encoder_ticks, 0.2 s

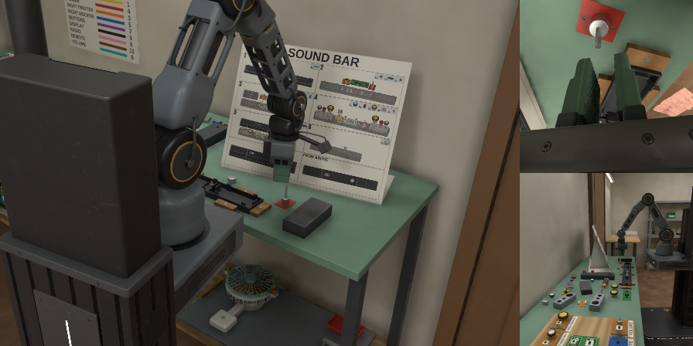R joints 15 23 125 0 32 58, 410 -90 84, -1 1 -100, -95 -30 1, 17. Torso joints 483. Base. Camera -670 -526 695, 81 37 -46, 43 -90 4
2213,2313,3473,2051,2413,2705,17,483,0,0,2048

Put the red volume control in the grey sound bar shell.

2213,2321,3473,2049,2403,2706,17,483,0,0,2048
